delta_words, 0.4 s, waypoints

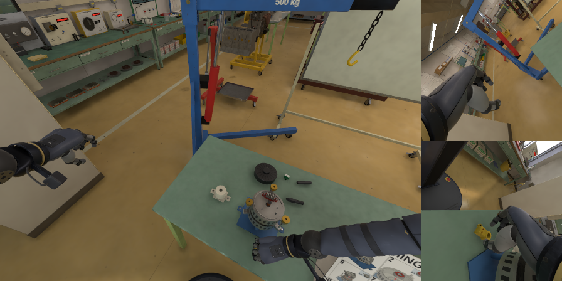R 194 758 142, -10 94 32, -95 0 -30, 22, tips 15 21 124, 16 72 125, 6 43 75, -10 40 66, -22 39 59. L -384 400 336, -14 92 38, -34 31 -89, 26, tips 15 -18 124, 15 -75 125, 6 -44 74, -10 -40 66, -21 -39 60. Base. Camera 1602, 0 72 70, 100 0 0

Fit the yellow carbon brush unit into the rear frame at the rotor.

R down 21 tipaway 0 open 1t500500500i500501500m500500500r500500500l501500500 L right 0 tipaway 0 open 1t500500500i500500500m500500499r500500500l501500499 B501500501
